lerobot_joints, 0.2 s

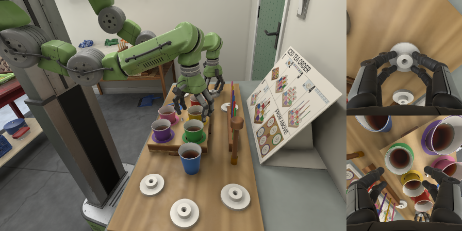R joints -23 11 39 54 133 131 -9, 533 -1 145, 0 1 -100, -97 25 0, 85, tips 19 -51 147, 18 51 147, -18 51 147, -18 -51 146. L joints 22 14 22 53 35 -109 -127, 523 378 36, 0 0 -100, 76 65 0, 31, tips 18 24 147, 18 -24 147, -18 -24 147, -18 24 146. Torso joints 817. Base. Camera 718 -547 524, -37 75 -55, 92 36 -12
{"right_j1.pos": -23.3, "right_j2.pos": 11.4, "right_j3.pos": 38.6, "right_j4.pos": 54.2, "right_j5.pos": 132.9, "right_j6.pos": 130.6, "right_j7.pos": -9.4, "right_grip.pos": 68, "right_thumb_x.pos": 18.7, "right_thumb_y.pos": -50.6, "right_thumb_z.pos": 146.5, "right_index_x.pos": 18.4, "right_index_y.pos": 50.6, "right_index_z.pos": 146.5, "right_middle_x.pos": -18.4, "right_middle_y.pos": 50.6, "right_middle_z.pos": 146.6, "right_ring_x.pos": -18.4, "right_ring_y.pos": -51.1, "right_ring_z.pos": 146.5, "left_j1.pos": 22.2, "left_j2.pos": 14.4, "left_j3.pos": 22.2, "left_j4.pos": 53.0, "left_j5.pos": 35.1, "left_j6.pos": -109.0, "left_j7.pos": -126.8, "left_grip.pos": 25, "left_thumb_x.pos": 18.4, "left_thumb_y.pos": 23.6, "left_thumb_z.pos": 146.7, "left_index_x.pos": 18.4, "left_index_y.pos": -23.9, "left_index_z.pos": 146.5, "left_middle_x.pos": -18.4, "left_middle_y.pos": -24.3, "left_middle_z.pos": 146.6, "left_ring_x.pos": -18.4, "left_ring_y.pos": 23.9, "left_ring_z.pos": 146.4, "t1.pos": 816.9, "forward.pos": 0.0, "left.pos": 0.0, "turn_left.pos": 0.0}

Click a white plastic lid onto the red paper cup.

{"right_j1.pos": -16.0, "right_j2.pos": 8.6, "right_j3.pos": 41.0, "right_j4.pos": 54.8, "right_j5.pos": 131.9, "right_j6.pos": 131.6, "right_j7.pos": -17.3, "right_grip.pos": 68, "right_thumb_x.pos": 18.7, "right_thumb_y.pos": -51.2, "right_thumb_z.pos": 146.5, "right_index_x.pos": 18.4, "right_index_y.pos": 50.9, "right_index_z.pos": 146.5, "right_middle_x.pos": -18.4, "right_middle_y.pos": 50.8, "right_middle_z.pos": 146.5, "right_ring_x.pos": -18.4, "right_ring_y.pos": -51.4, "right_ring_z.pos": 146.4, "left_j1.pos": 22.2, "left_j2.pos": 14.4, "left_j3.pos": 22.2, "left_j4.pos": 53.0, "left_j5.pos": 35.0, "left_j6.pos": -108.9, "left_j7.pos": -126.8, "left_grip.pos": 25, "left_thumb_x.pos": 18.4, "left_thumb_y.pos": 23.9, "left_thumb_z.pos": 147.0, "left_index_x.pos": 18.4, "left_index_y.pos": -23.9, "left_index_z.pos": 147.0, "left_middle_x.pos": -18.4, "left_middle_y.pos": -23.7, "left_middle_z.pos": 147.0, "left_ring_x.pos": -18.4, "left_ring_y.pos": 23.8, "left_ring_z.pos": 146.9, "t1.pos": 816.9, "forward.pos": 0.1, "left.pos": -0.1, "turn_left.pos": 0.0}
